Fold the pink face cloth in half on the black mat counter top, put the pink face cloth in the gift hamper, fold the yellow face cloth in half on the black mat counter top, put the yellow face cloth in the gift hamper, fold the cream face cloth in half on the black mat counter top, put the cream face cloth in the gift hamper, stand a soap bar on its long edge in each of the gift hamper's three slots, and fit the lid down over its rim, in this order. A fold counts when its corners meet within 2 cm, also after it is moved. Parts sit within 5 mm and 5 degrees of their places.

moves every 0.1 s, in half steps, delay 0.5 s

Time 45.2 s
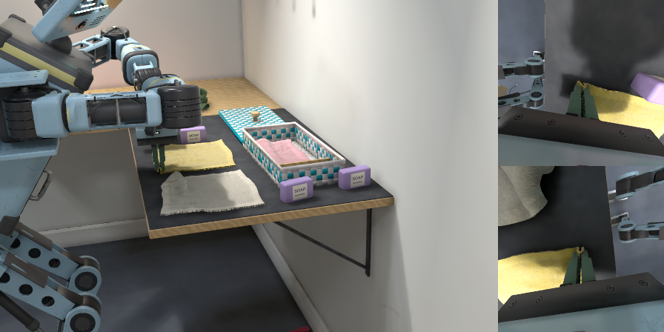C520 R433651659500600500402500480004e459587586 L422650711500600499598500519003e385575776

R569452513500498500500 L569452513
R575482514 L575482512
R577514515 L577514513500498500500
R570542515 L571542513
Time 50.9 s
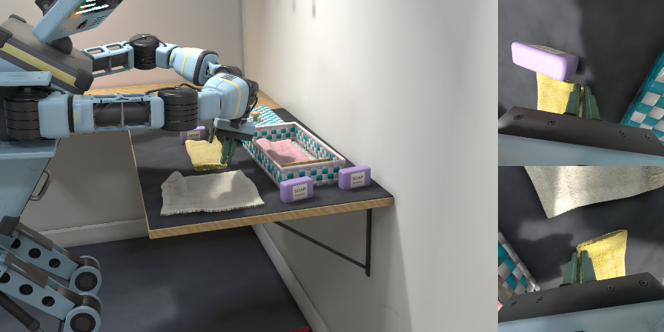C520 R477652668472596494406471480004e455593604 L466652719473596493594528521008e412581754

R481454493504500476500 L480454497506500477500
R481446495507500473500 L480446497507500473500
R483448496507500473500 L483448496506500475500
R488460497505500481500 L488460497505500481500
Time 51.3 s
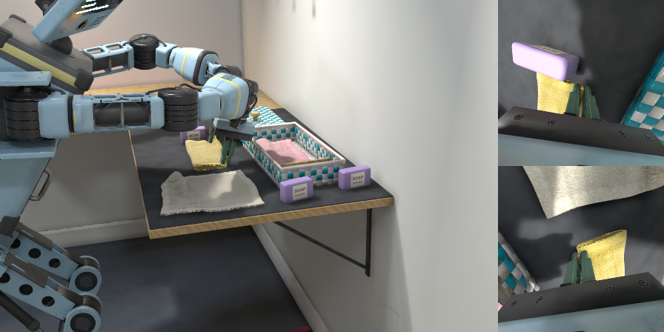C520 R477652667474596494406473480004e456593601 L465651719474596494594527520007e411580756

R494474499503500488500 L494474499503500486500
R496490499499500494500 L498488501
Le498492500
R500500498500500498500
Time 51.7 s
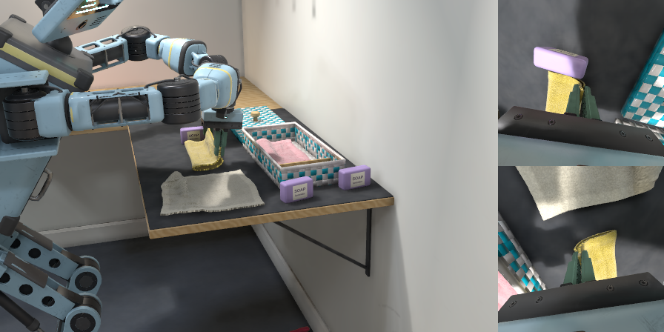C520 R473642666492600498403492479004e458584592 L461642718491600498597509521007e402572764

R502500499
hold
L500502500
R500500500 L500500500
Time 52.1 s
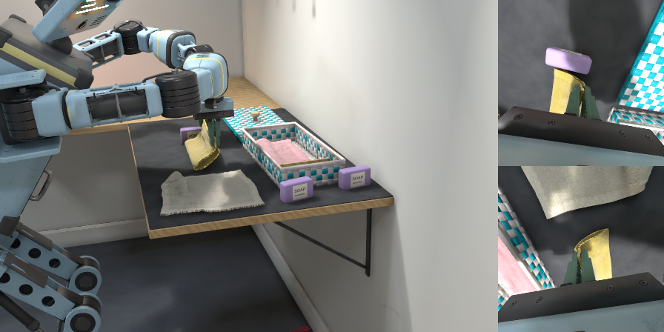C520 R471637666500600499402499479004e458581591 L460637718500600500598500521007e400570765

R498492500 L498492500
R496478499 L496478499
R490456498 L490456498
R486434497e497460497 L486434497
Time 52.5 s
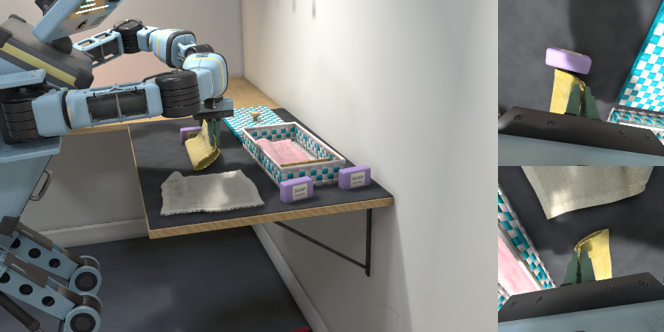C520 R471637666500600500402500479004e458581590 L460637718500600500598500521007e400570765

R483420496e493450496 L483420496e481462502
R481414495e492452498 L481414495e480456499
R483414496e490454498 L483414496
R483424496 L483422496
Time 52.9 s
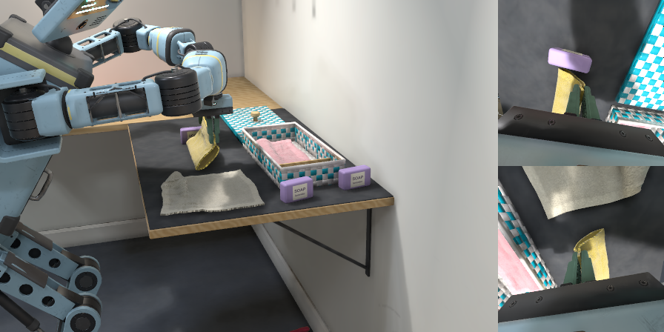C520 R470633666500600500402500479004e458579590 L459632718500600500598500521007e399568765

R488440497 L488440497
R492462498 L492462498
R496482499 L496482499
hold
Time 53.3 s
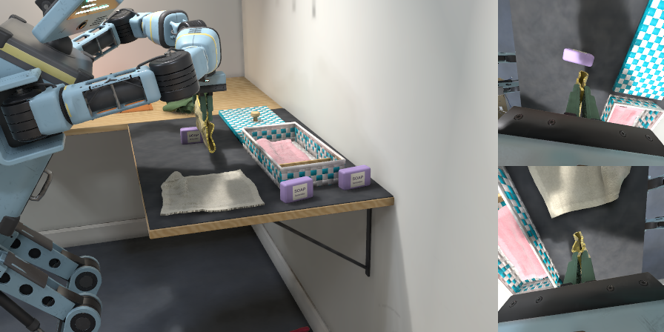C520 R467614665500600500402500479004e456569589 L455614717500600500598500521007e395559765

hold
hold
hold
hold
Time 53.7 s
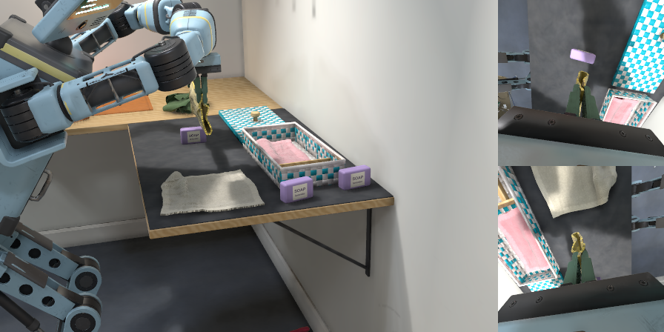C520 R464605665500600500402500479004e455564589 L453604717500600500598500521007e393556765

hold
hold
hold
hold
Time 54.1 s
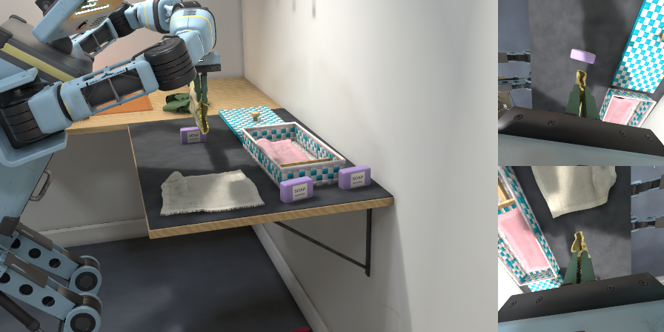C520 R465605665500600500402500479004e455564590 L453604717500600500598500521007e393556765

hold
hold
B506500500
B520501500
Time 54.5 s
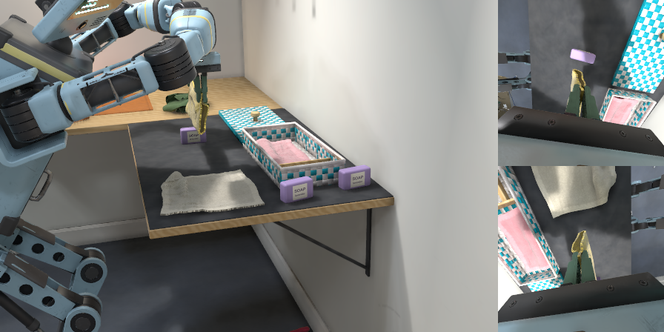C520 R465605665500600500402500479004e455564590 L453604717500600500598500521007e393556765

B535502501
B547503501
B551503501
B549503501
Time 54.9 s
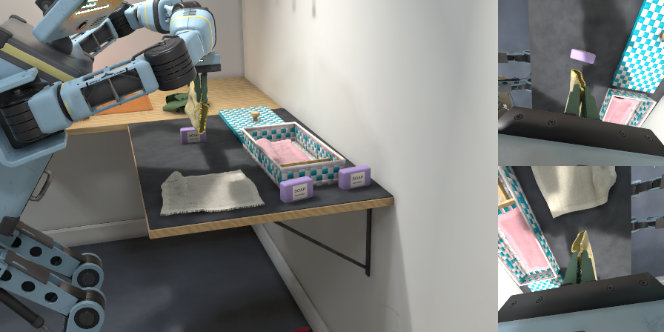C520 R465605665500600500402500479004e456564590 L453604717500600500598500521007e394556765

B539503501
B524502501
hold
hold
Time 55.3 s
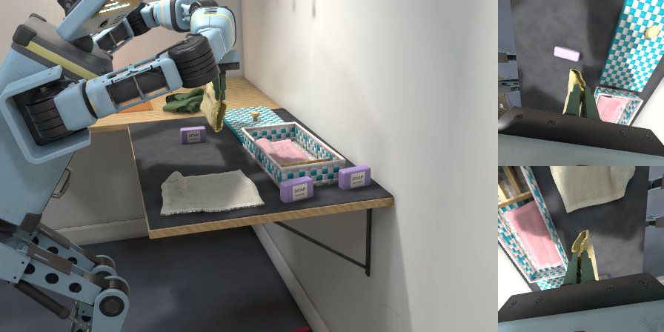C520 R483605671500600500402500479004e473564595 L472604722499600500598500521007e411556770

hold
hold
hold
hold
